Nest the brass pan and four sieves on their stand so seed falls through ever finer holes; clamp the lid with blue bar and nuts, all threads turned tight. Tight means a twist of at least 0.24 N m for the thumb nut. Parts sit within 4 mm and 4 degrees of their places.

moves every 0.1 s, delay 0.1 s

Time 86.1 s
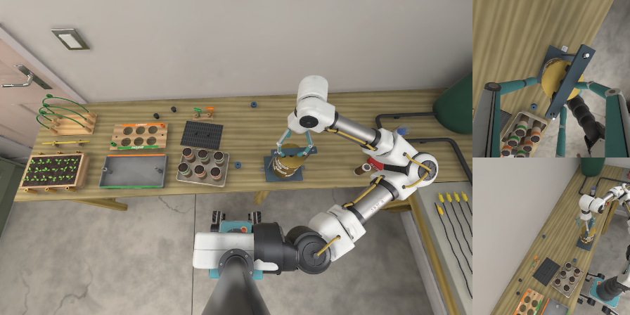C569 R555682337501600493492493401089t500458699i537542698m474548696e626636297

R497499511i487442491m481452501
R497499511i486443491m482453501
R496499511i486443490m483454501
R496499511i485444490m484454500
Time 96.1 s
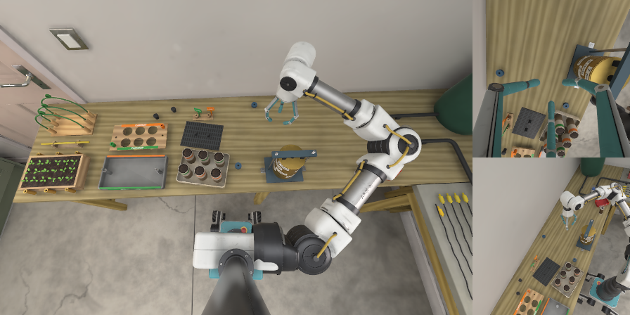C570 R545680368499600497473497404056t500465699i529517699m470517700e611628309

R479527556502511500500
R479528555502511499500
R479529554502511499500
R480532553502511499500
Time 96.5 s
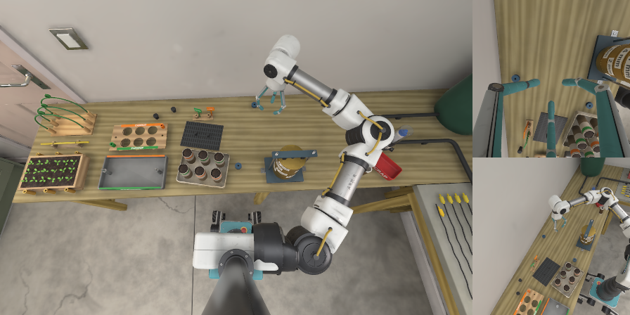C570 R539689388499600498461498408056t500465699i529517699m470517700e598631320

R481534551502511499500
R481538549502511499500e448519523
R482540547501511499500e443520520
R483544543502511500500e442526519
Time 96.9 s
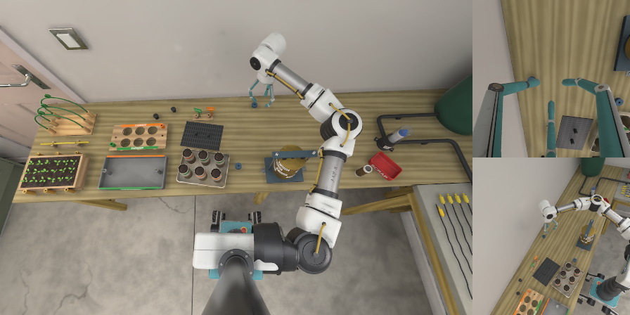C570 R532702406500600498449498414056t500465699i529517699m470517700e581637329

R485549537502511500500e443533515
R489550528502510499500
R493547517502509499500
R496535509501506499500
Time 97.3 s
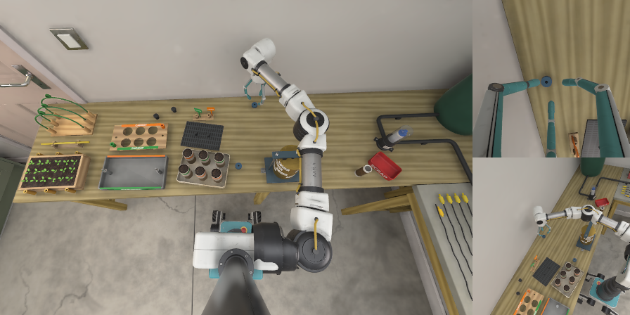C570 R528719421500600499438499421056t500465699i529517699m470517700e561647335

hold
R499505499501501500500
hold
hold
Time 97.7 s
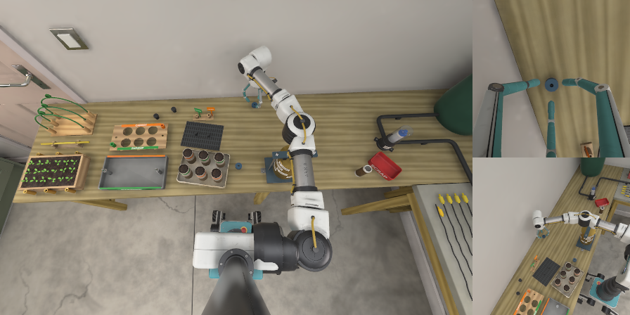C570 R527728423500600499434500425056t500465699i529517699m470517700e556652335

hold
R499507498t500504500i497498500m503498500
R499515498i494497499m506496499
R500520498t500501500i499499500m502499500
